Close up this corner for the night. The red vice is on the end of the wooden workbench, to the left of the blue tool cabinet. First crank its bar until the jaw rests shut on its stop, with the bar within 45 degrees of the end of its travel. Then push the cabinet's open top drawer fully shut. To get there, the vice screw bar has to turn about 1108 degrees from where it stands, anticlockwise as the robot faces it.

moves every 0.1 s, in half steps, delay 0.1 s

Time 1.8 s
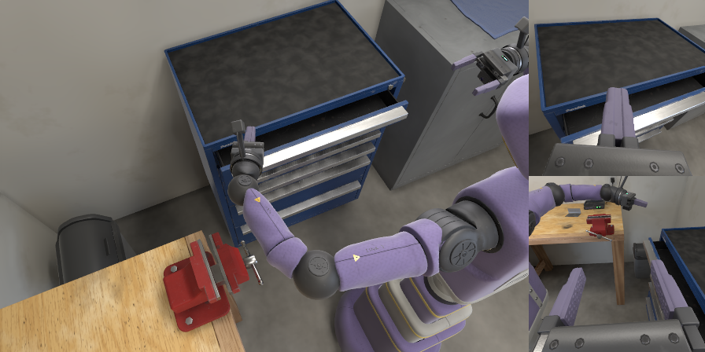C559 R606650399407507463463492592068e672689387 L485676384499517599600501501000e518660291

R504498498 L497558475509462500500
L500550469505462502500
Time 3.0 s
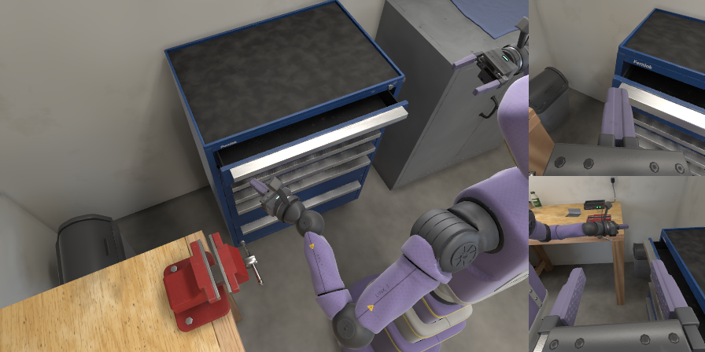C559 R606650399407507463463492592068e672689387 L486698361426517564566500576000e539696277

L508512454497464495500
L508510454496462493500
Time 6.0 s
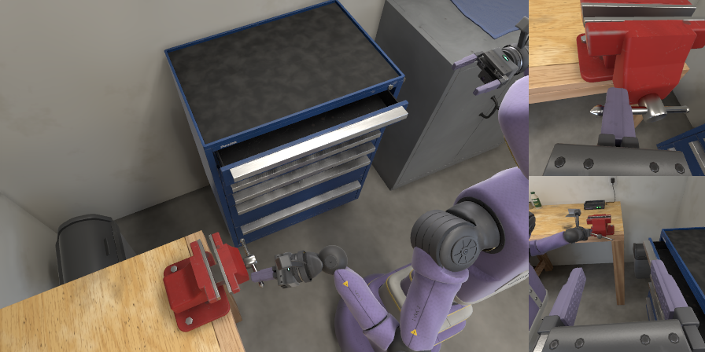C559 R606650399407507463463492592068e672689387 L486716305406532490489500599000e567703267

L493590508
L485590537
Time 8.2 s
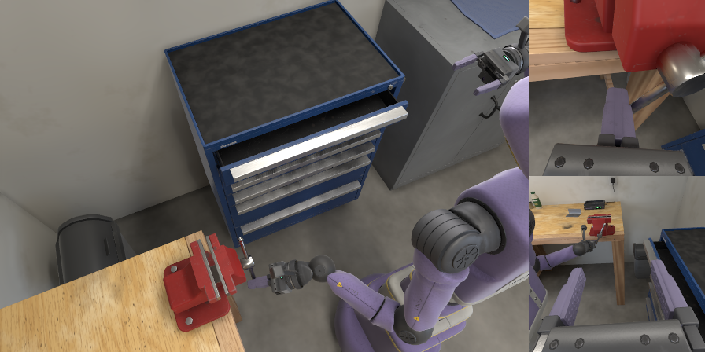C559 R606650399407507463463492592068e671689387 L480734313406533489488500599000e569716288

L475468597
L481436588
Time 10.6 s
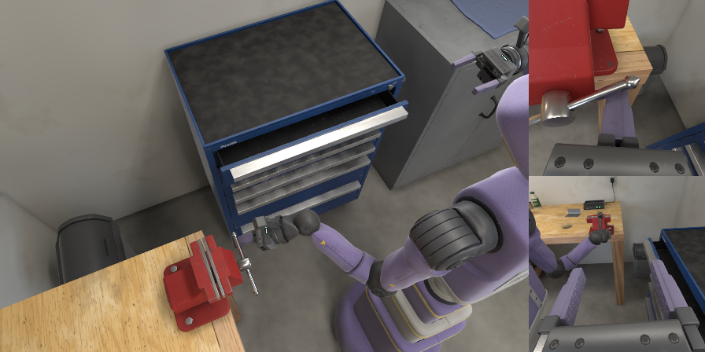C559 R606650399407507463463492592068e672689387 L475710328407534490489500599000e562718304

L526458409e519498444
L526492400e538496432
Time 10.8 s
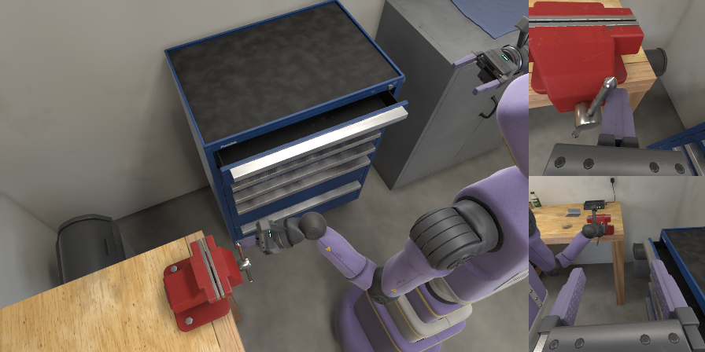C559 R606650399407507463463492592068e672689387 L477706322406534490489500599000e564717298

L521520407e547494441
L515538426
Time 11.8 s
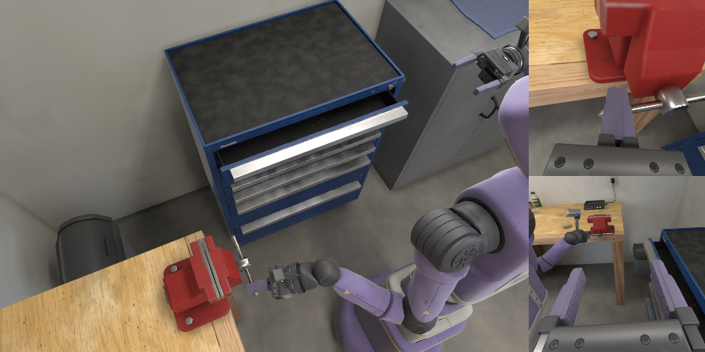C559 R606650399407507463463492592068e671689387 L482717303406533489489500599000e577716287

L522486509
L538480523
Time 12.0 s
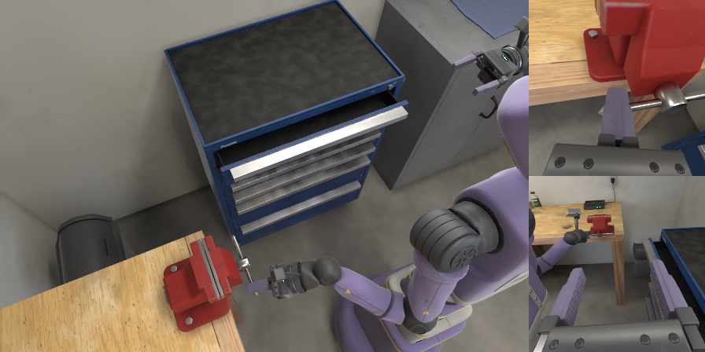C559 R606650398407507463463492592068e671689387 L484716303406533489489500599000e578716288

L546480540500502500500
L542490562500514500500e526504525
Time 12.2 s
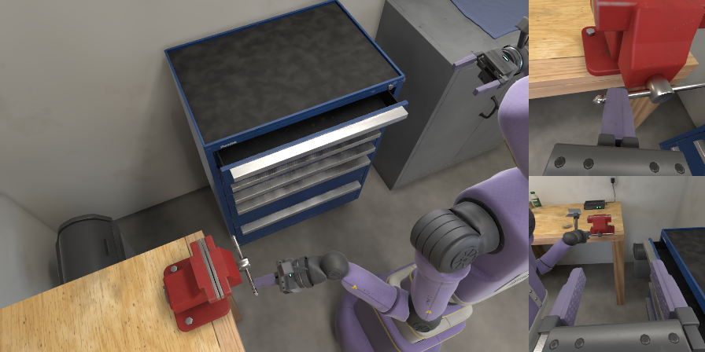C559 R606650399407507463463492592068e672689387 L489714308406533490489500599000e581717290

L533504580501528497500e519502515
L525512590502534495500
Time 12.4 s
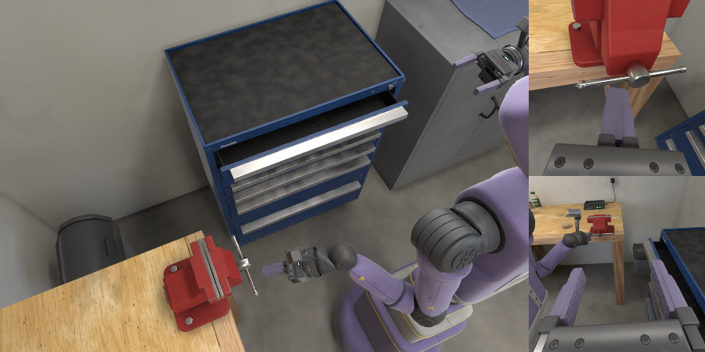C559 R606650399407507463463492592068e672689387 L493714317406534499499500600000e584717292

L517518597500536491500
L510520602498538492500e462504499
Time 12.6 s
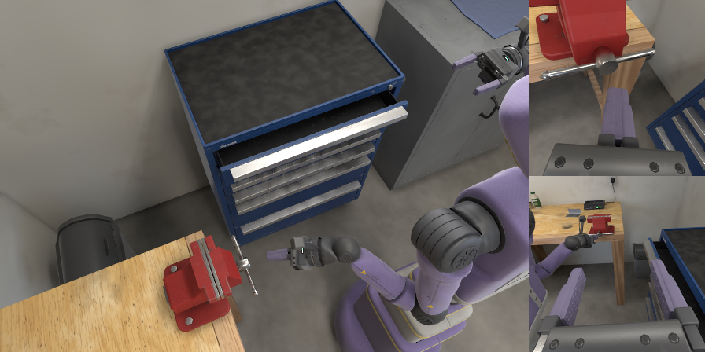C559 R606650399407507463463492592068e672689387 L495716327408537511512500599000e583717292

L509522603498538492500e449502496
L509524605497538490500e442500504
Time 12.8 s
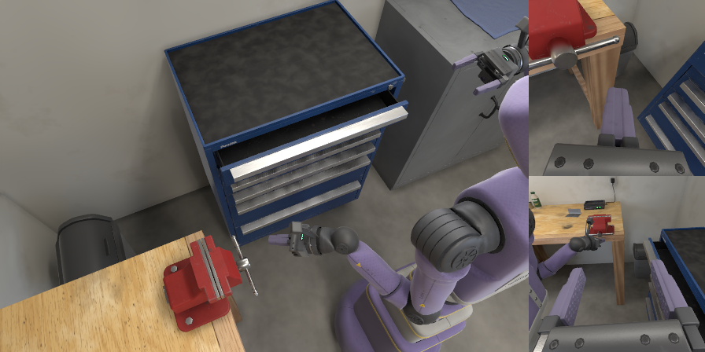C559 R606650399407507463463492592068e672689387 L496719338411540523525501597000e578717292

L508522606496538488500e429498506
L509522605496538488500e427496516
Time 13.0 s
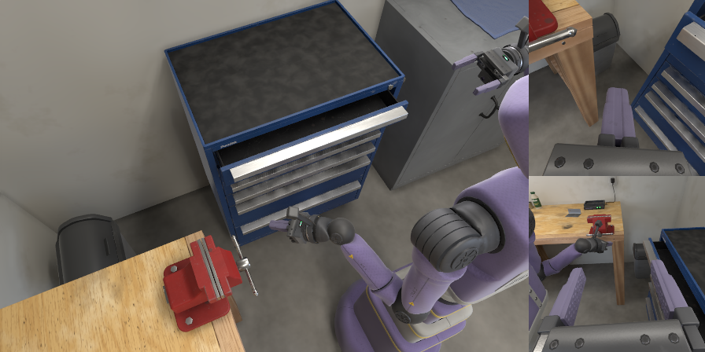C559 R606650399407507463463492592068e672689387 L497722353419545537542501591000e571717293

L511522604496538488500e425492524
L514520605495538489500e423488529
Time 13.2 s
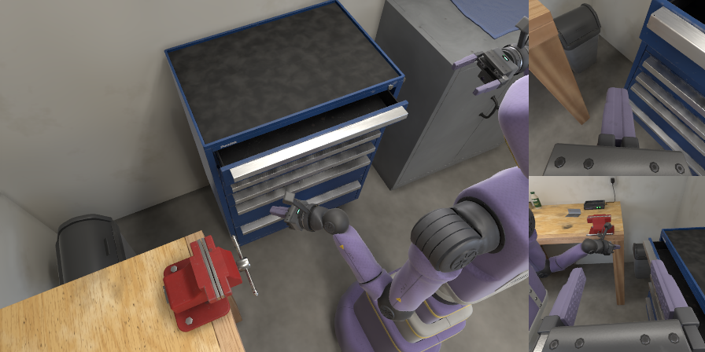C559 R606650399407507463463492592068e672689387 L498724362424548545551500586000e563717295

L517516601493536490500e431486541
L518512590493532490500e435482541
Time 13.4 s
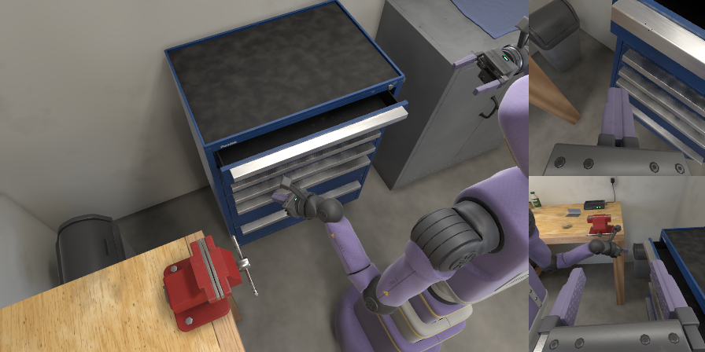C559 R606650399407507463463492592068e672689387 L500726373433552553562500579000e556715299

L518510576494528492500e445480538
L514508556495520494500e463486534
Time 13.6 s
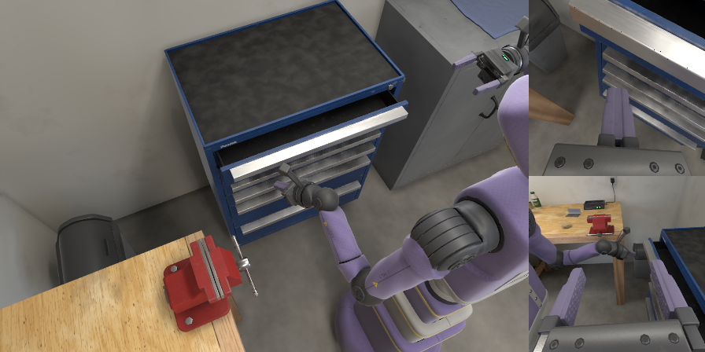C559 R606650399407507463463492592068e672689387 L501728382440555558569500572000e550713303

L512502539496514496500
L507500519
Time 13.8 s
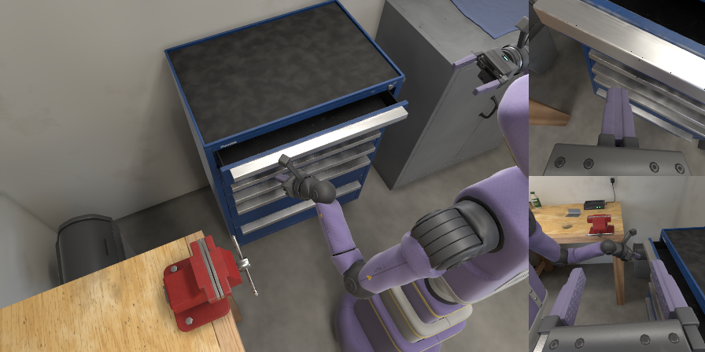C559 R606650399407507463463492592068e672689387 L503728387444557560573500568000e548712306

L503498505500504500500
hold
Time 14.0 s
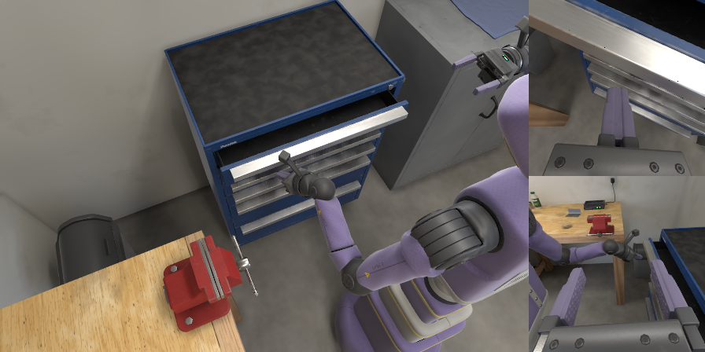C559 R606650399407507463463492592068e672689387 L503728388445557561574500567000e547712307

hold
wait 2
L500498496
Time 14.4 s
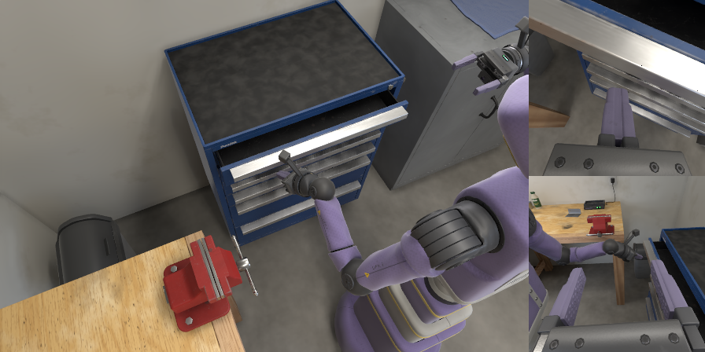C559 R606650399407507463463492592068e672689387 L503728388445557561574500567000e547712306

hold
hold
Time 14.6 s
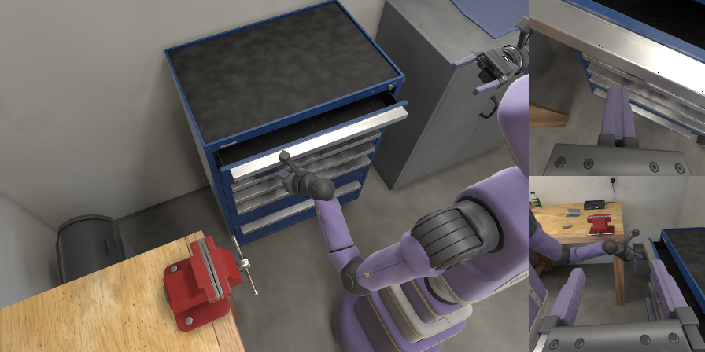C559 R606650399407507463463492592068e672689387 L503728387445557561574500567000e547712306

hold
L498502510
L494506523
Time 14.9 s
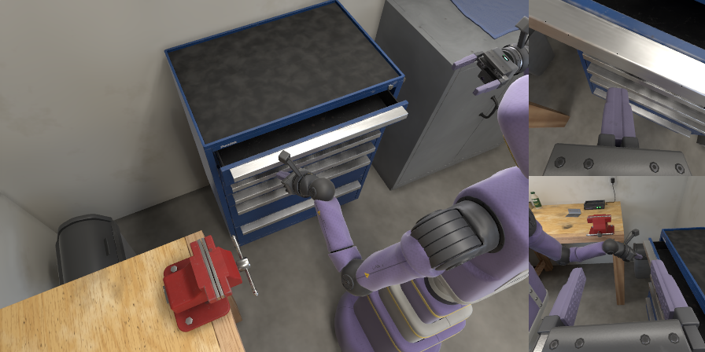C559 R606650399407507463463492592068e672689387 L503728388445557561574500567000e547712307

L487504533
L483498542
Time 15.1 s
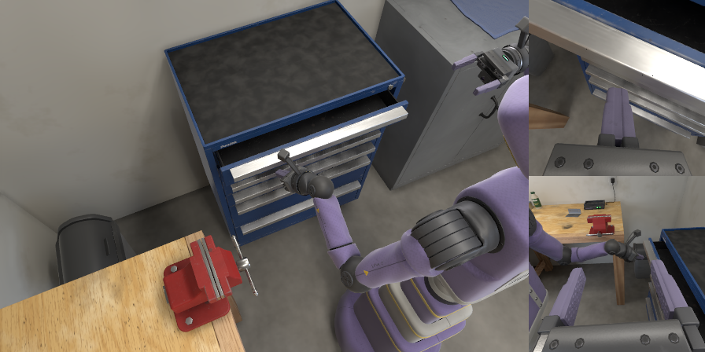C559 R606650399407507463463492592068e672689387 L501729392445557561574500567000e546711311

L482496545e479482548
L481498547e479478548
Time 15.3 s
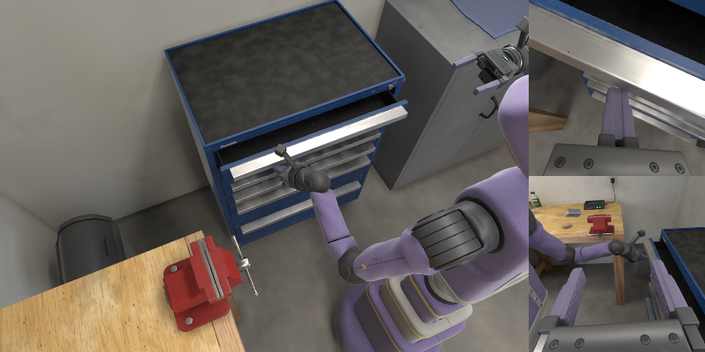C559 R606650398407507463463492592068e672689387 L499729397445557561574501567000e544710316

L480498546e489480550
L483498542
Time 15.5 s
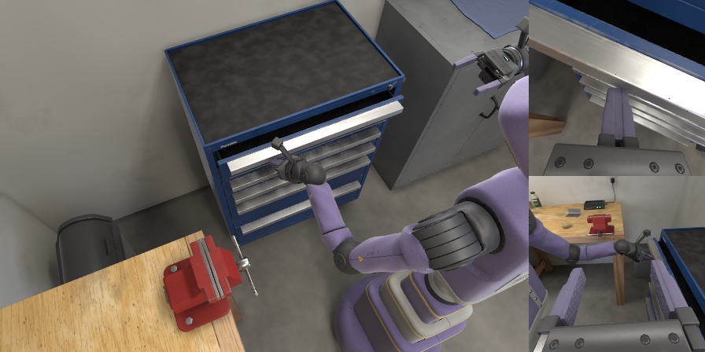C559 R606650399407507463463492592068e672689387 L497729403445557561574501567000e543707322

L487498533
L491498522
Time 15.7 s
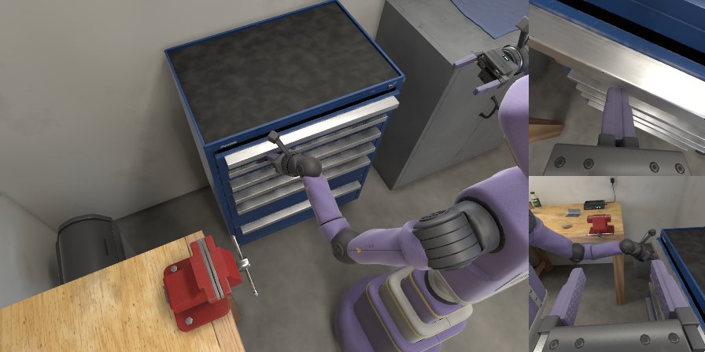C559 R606650399407507463463492592068e672689387 L495729407445558560574501567000e542706326

L495498513
L498496505
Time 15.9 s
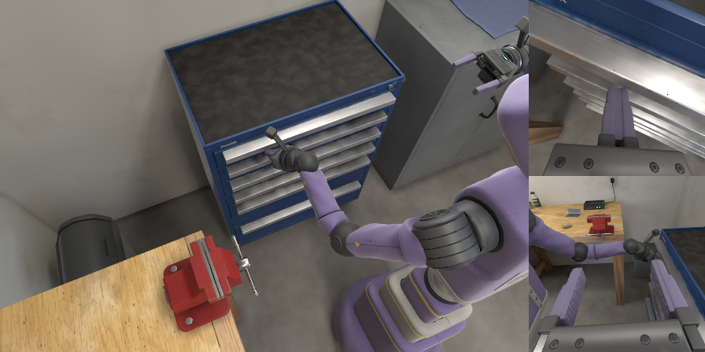C559 R606650399407507463463492592068e672689387 L494729409445557561574501567000e542705328

L500498500
hold
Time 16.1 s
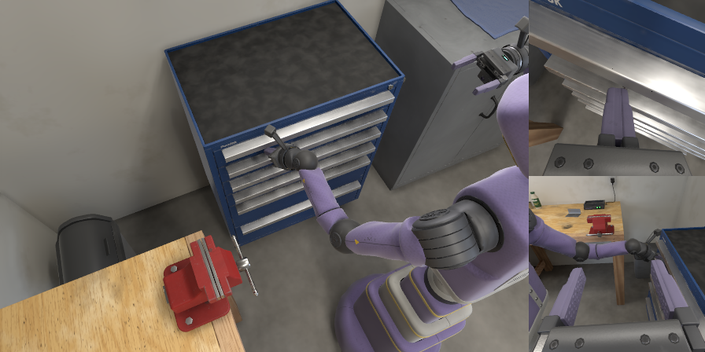C559 R606650399407507463463492592068e672689387 L494729409445557561574501567000e542705328

hold
L508494480
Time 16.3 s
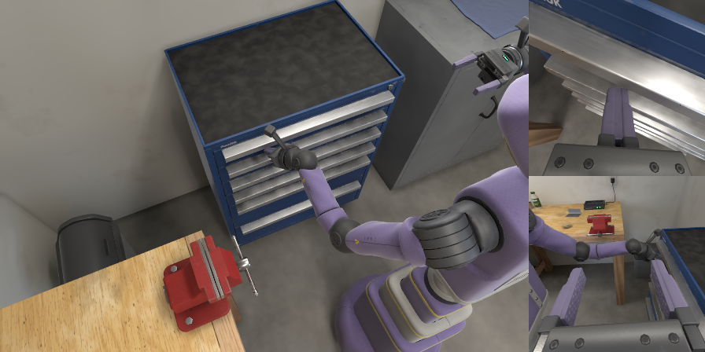C559 R606650399407507463463492592068e672689387 L494729410445557561574500567000e542705329

L516490461500500500540
L523480444500500500540
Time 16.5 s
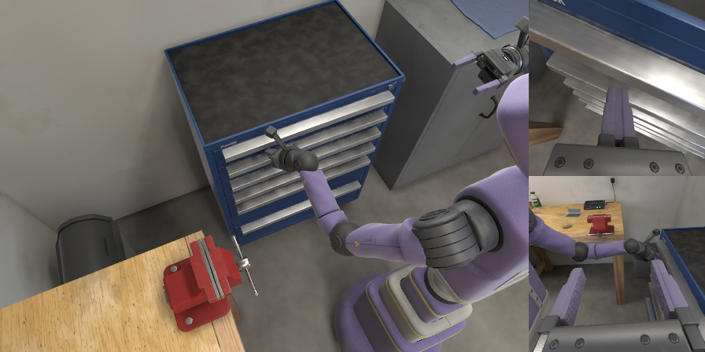C559 R606650399407507463463492592068e672689387 L496728404445557561574500567009e542706324

L526470436500500500540e501516444
L524462437500500500540
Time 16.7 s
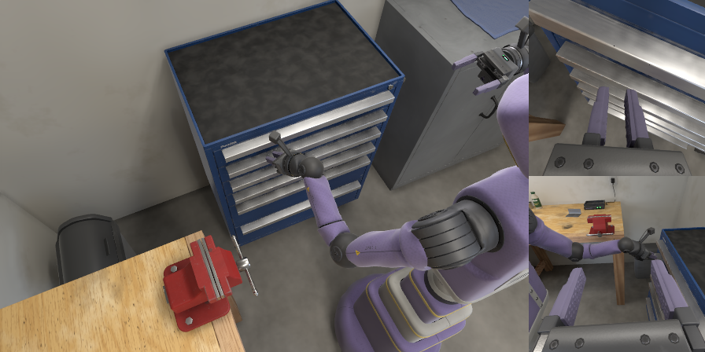C559 R606650399407507463463492592068e672689387 L499725399445557561574500567031e542708317

L521462443500500500537
L516468456
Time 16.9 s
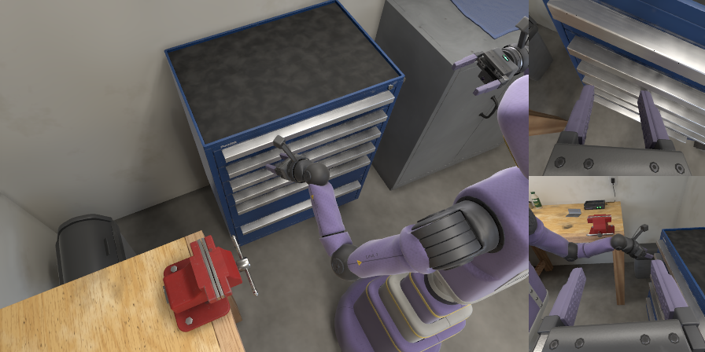C559 R606650399407507463463492592068e672689387 L501720391445557561574500567066e541708311

L511478472
L506488486
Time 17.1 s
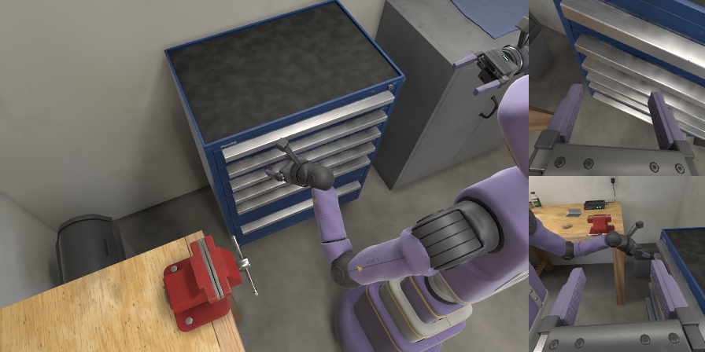C559 R606650399407507463463492592068e672689387 L502718390445557561574500567068e541708308

hold
hold
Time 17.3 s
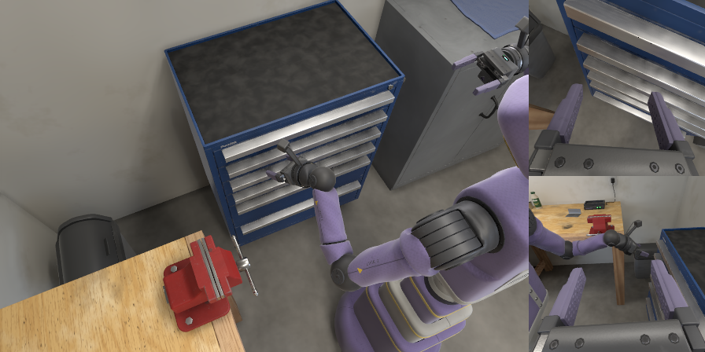C559 R606650399407507463463492592068e672689387 L502718389445557561574500567068e541708308

hold
hold
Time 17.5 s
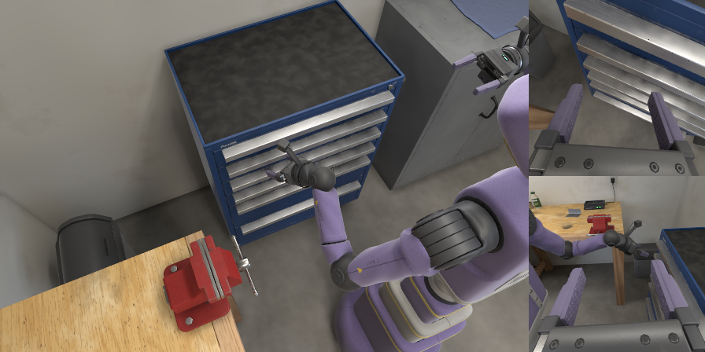C559 R606650399407507463463492592068e672689387 L502718389445557561574500567068e541708308

hold
hold
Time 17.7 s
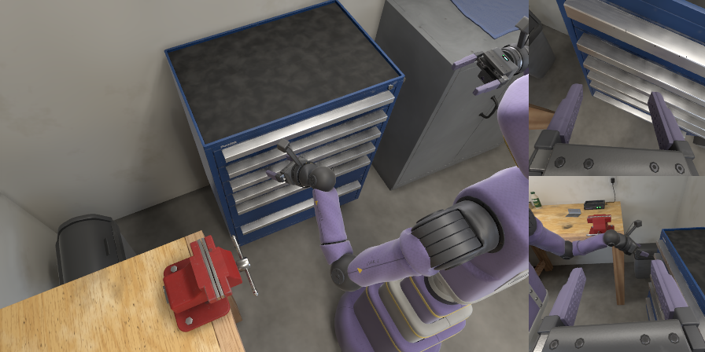C559 R606650399407507463463492592068e672689387 L502718389445557561574500567068e541708308

hold
hold
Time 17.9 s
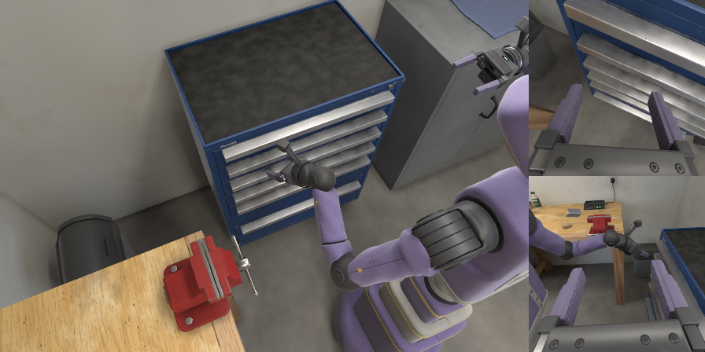C559 R606650399407507463463492592068e672689387 L502718389445557561574500567068e541708308

done
